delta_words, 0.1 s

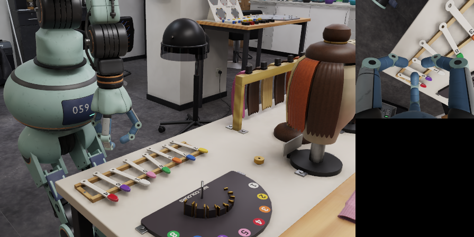R -153 377 788, 0 100 0, 81 0 -59, 28, tips 0 -22 133, 19 11 133, -19 11 133. Base. Camera 448, 0 36 93, 100 -1 0

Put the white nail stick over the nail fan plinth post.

R right 0t500500500i500500500m500500500 B513523500
